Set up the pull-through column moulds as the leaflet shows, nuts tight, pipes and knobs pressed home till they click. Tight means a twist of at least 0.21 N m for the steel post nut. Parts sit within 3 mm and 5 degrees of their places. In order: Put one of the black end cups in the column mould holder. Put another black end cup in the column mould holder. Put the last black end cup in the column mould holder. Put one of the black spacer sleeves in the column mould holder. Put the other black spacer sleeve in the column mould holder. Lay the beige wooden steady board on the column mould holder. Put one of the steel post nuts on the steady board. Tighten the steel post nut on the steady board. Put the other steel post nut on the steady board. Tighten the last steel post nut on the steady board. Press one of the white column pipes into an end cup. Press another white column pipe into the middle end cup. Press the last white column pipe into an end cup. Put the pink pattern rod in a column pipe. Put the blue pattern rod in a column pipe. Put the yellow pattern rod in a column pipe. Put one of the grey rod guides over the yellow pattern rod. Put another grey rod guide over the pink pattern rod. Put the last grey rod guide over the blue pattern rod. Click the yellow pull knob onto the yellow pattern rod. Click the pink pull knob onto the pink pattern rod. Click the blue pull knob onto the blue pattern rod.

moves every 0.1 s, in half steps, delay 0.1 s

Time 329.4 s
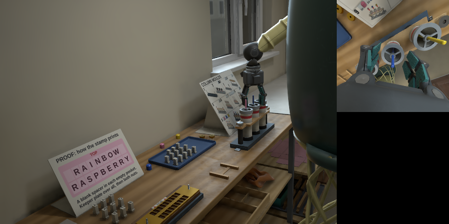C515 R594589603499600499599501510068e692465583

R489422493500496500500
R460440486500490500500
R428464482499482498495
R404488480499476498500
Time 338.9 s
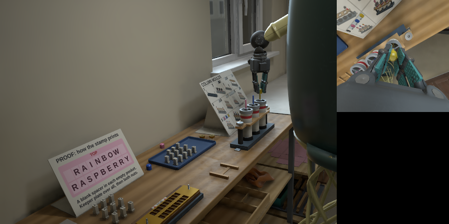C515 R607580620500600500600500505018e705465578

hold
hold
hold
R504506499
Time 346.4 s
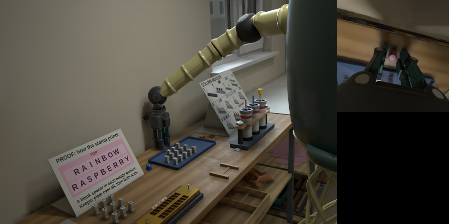C515 R485629591500600499566501575031e584506576

R500500500500500500477
hold
hold
hold
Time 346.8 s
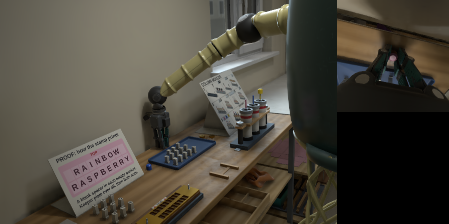C515 R485629591500600499566501575019e584506576

hold
hold
R500474500
R502448499
R517436498500504500500
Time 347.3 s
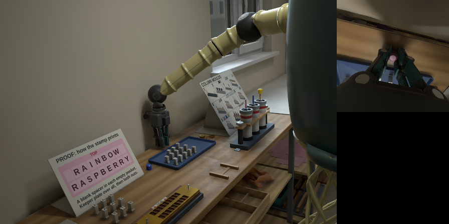C515 R484625591500600499566501575018e585504576

R540444498500510500500
R566448500498516500500e562436534
R587452499498520500500e578430534
R597452500498522500500
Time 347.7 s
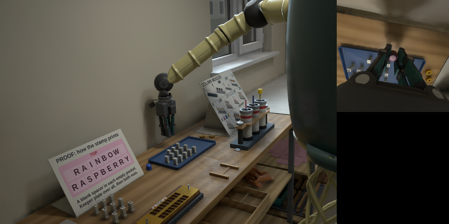C515 R495614590499600500572501569018e594492581

R598452498498524500500
R598452498499524498500
R598454498499522498500
R599454498499522498500
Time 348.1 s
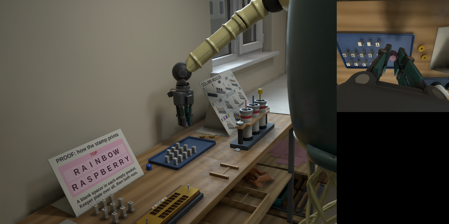C515 R513604590499600500582501558018e613478588

R598452498499524498500
R598452498499524498500
R598454498498522500500
R598454498498522500500
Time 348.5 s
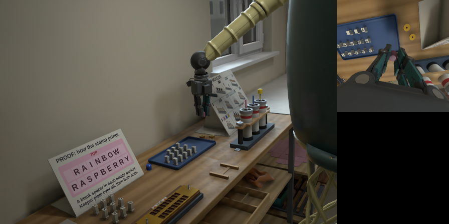C515 R536593590499600500591501541018e633467590

R598454498499524498500
R599452498499524498500
R598454498499522498500
R596460497499522498500
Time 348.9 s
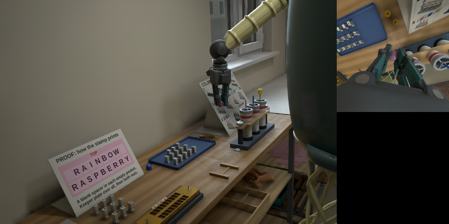C515 R555584589499600499596501527018e655458589

R591468498499522498500
R579478499499518498500
R562484499500514498500
R546488499500512498500
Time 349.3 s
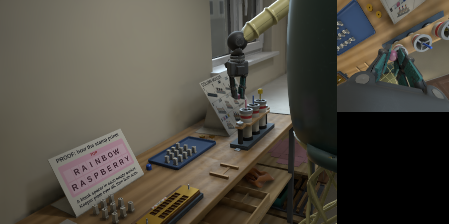C515 R575576589499600499599501511018e676455585

R533490498500508498500
R521494499499506498500
R513496499
hold
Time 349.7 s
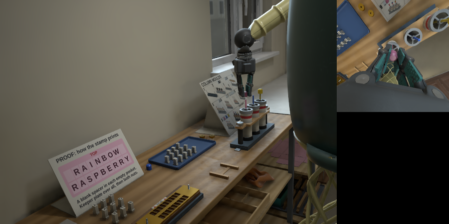C515 R582574589500600499600500505018e685454583

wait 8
R499500498
hold
R499498498
hold
hold
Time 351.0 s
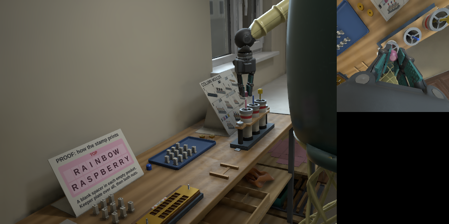C515 R582574589500600499600500505018e685454583

R497508487
R495516478
R496516484
R497514495
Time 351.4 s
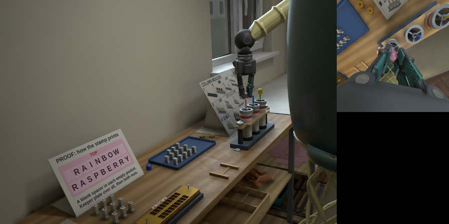C515 R582576586500600499600500505018e684455583

R500518498
R500522498
R498522500
R498522500
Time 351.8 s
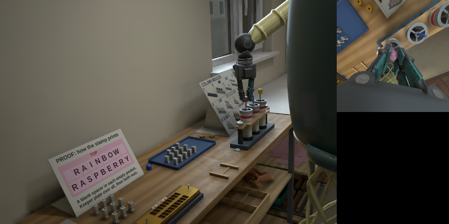C515 R582580586500600499600500505018e682456584

R500524500
R502522500
hold
hold
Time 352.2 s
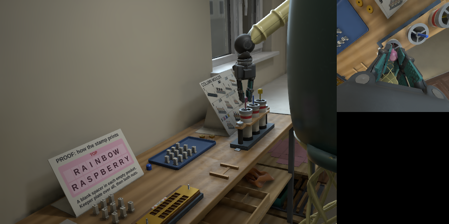C515 R581580586500600500600500505018e682456584

R502506499
R502490499
R500470500
R498454500500500500500
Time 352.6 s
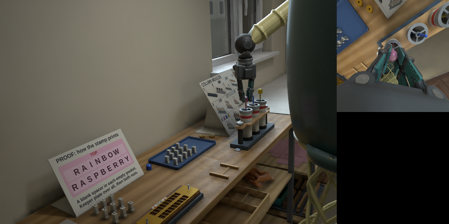C515 R582580586500600499600500505018e683456584

R499456496
R499466498
R500482500
hold
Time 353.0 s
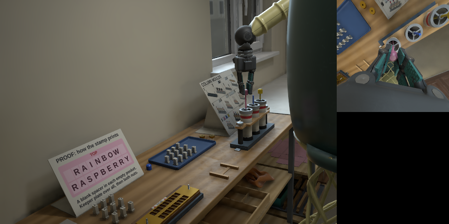C515 R581571586500600499600500505018e686452582

hold
hold
R499520498
R500542498
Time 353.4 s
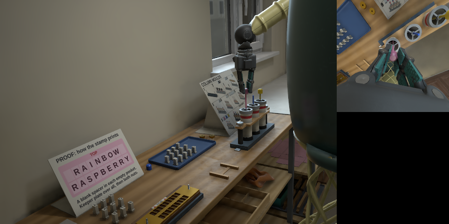C515 R582570586500600499600500505018e686452582

R500546500
R500536500
R500520498
R501508496500500500512
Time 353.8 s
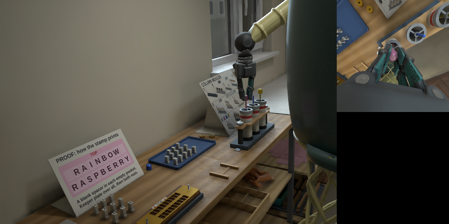C515 R582579586500600499600500505018e683455584

hold
hold
hold
R498496500
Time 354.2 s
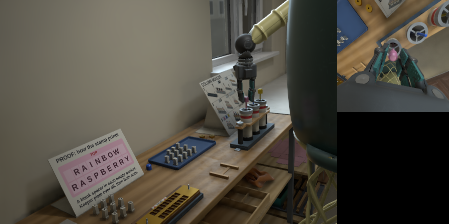C515 R582580586500600499600500505030e682456584

R497476497
R491456496502502500500
R463454482502506500500
R434466469500512500500
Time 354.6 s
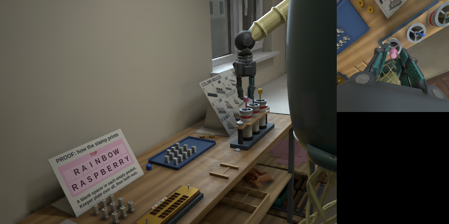C515 R581575586500600499600500504030e683453583

R411488461498514500500
R402508457500516500500
R404526455500516500500
R407538458500516500500
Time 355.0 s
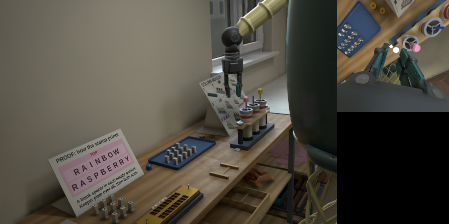C515 R564572578500600499600500494030e665449585

R409546459500516500500
R407546460500516502500
R409546460500516502500
R411546459501516502500
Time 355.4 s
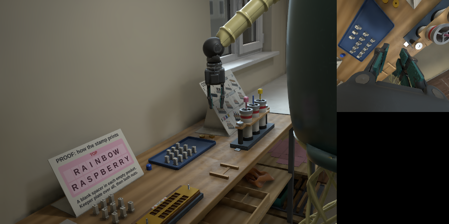C515 R544581569501600499598499482030e639452587

R409546459501516502500
R409546460500516502500
R409548460500516502500
R409548460501514502500
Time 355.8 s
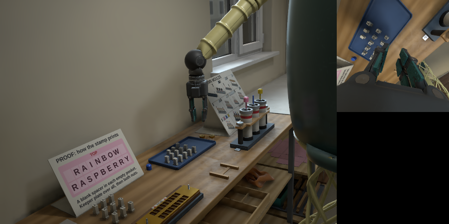C515 R525591560501600499596499470030e616458585

R409546459501516502500
R409546459500516502500
R409546460500516500500
R408546462502516500500
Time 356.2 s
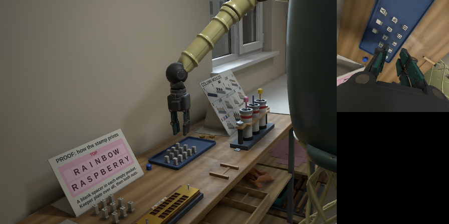C515 R505601551501600499591499460030e595468579

R409546460501516502500
R411546459501516502500
R415544462501514502500
R420542465501514502500
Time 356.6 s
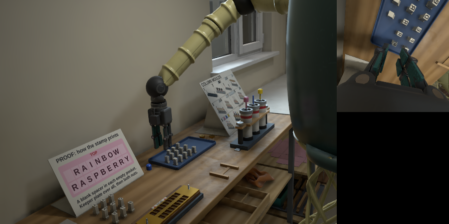C515 R486611542501600499586498449030e576479571

R440534477501510502500
R461526484500506502500
R483512496500504502500
R496504499
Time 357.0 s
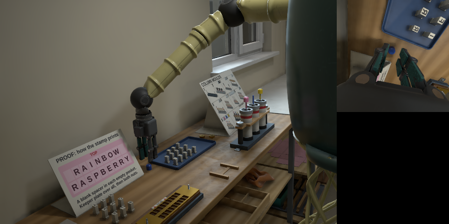C515 R473618537501600499582499443030e565489563

hold
hold
hold
hold
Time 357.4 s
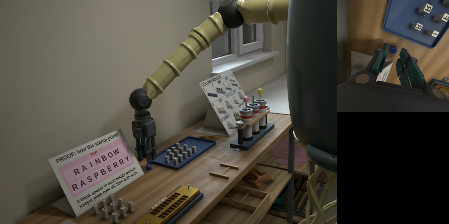C515 R472619536500600499581499442030e565489563

hold
R502500500
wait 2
R500500500
hold
R500504500
R500520500
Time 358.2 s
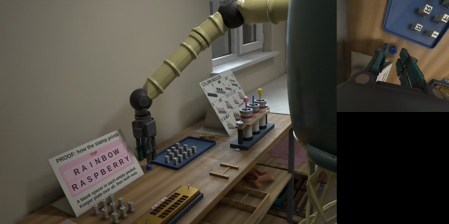C515 R472619536500600499581499442030e565489563

R502536500
R502542500
R502540500
R502524500
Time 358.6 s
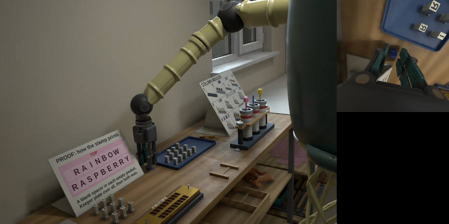C515 R472626537500600499581499442030e564494562

hold
hold
R500500500500500500479
R500500500
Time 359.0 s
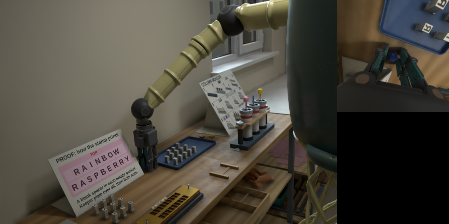C515 R472629537500600499581499442030e564496562

hold
hold
hold
hold
R500472500
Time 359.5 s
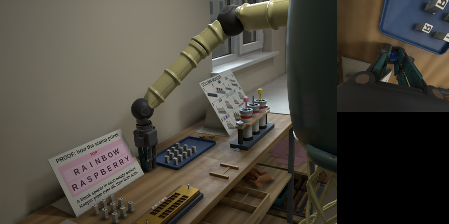C515 R472629537500600499581499442018e564496562

R502444500e506454508
R514434512500496500500
R531444524500494500500
R552454546500492500500
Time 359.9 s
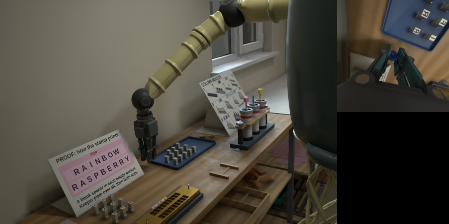C515 R474618538500600500582500443018e566489564

R571458563500488498500
R582462568499486498500
R584462567499486498500
R583464564500486498500
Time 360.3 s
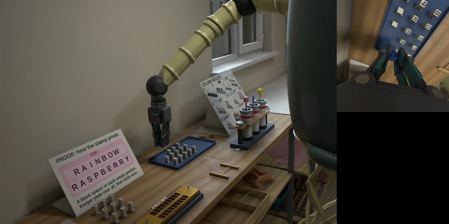C515 R489609551500600499587500451018e580479573

R585462565500486500500
R585464563498486500500
R588462561500486498500
R589462557500486498500
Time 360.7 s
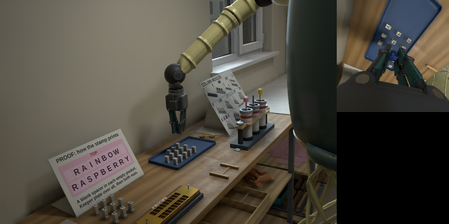C515 R508601565499600499592500460018e600471582

R589462557500486498500
R591464556499486498500
R590462554499486498500
R592462552500486498500
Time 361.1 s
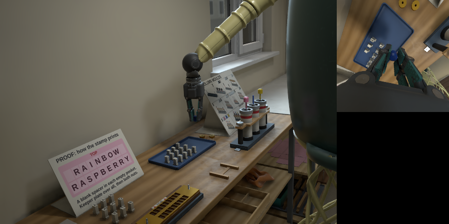C515 R527593577500600499595500470018e621465588

R593464548500486498500
R595462547500486498500
R595462547500486498500
R594462544500486500500
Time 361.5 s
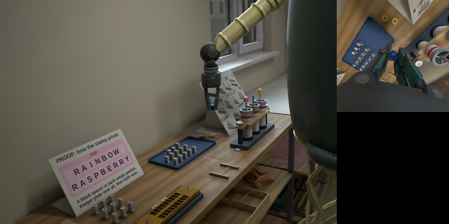C515 R547585588500600500598500481018e644460590

R596464543500486500500
R597468539500486498500
R600472538499486498500
R600478538500486498500
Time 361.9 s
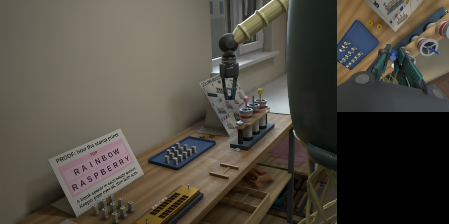C515 R568578597499600500600501491018e668457587

R596486535500486498500
R584492527500488498500
R566492523500490498500
R547496516500494498500
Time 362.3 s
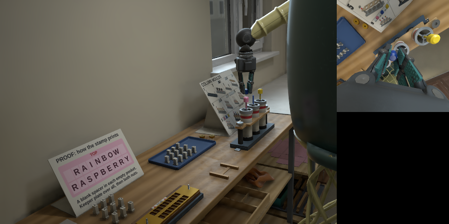C515 R588575604499600499600501501018e690458583

R534496511500496498500
R523498506
R512498503500498498500
R504498501
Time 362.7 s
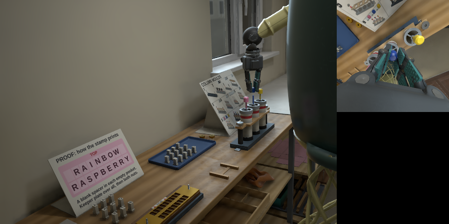C515 R595574606500600500600500504018e698460580

hold
hold
hold
hold
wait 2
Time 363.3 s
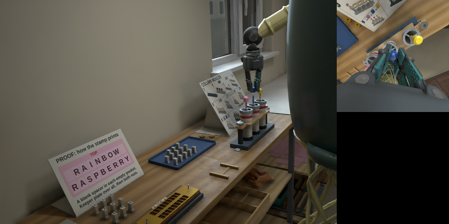C515 R595574606500600500600500504018e698460580

hold
hold
R499498498
hold
R499498498
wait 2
R496508484500500502500
R492516473
R493518478
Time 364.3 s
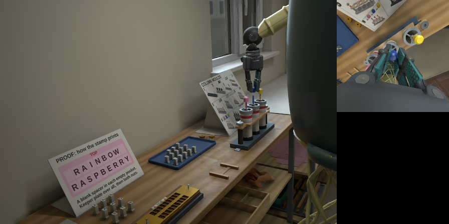C515 R595575605500600499600500505018e698460580

R496516491
R498518500
R500520500
R500522500
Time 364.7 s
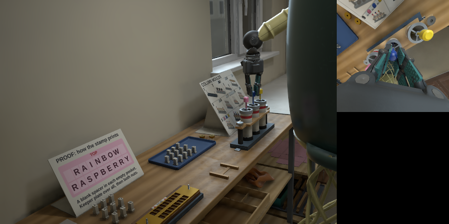C515 R594579602500600499600500504018e696461581

R500522498
R502524499498500500500
R502522500
hold
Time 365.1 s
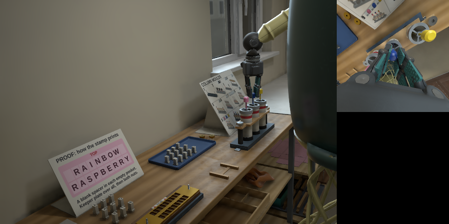C515 R594580602499600500600501505018e695461581

hold
hold
R502506499
R502490499
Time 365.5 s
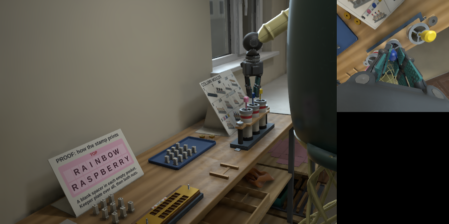C515 R594580602499600500600501505018e695461581

R502470500
R500454498
R499454496
R499466498
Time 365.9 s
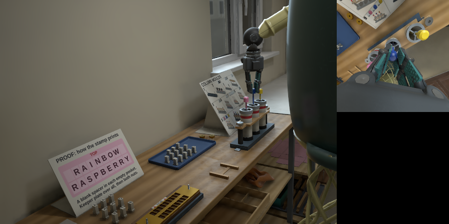C515 R594573602499600499600501505018e698460580

R498482500
hold
hold
hold
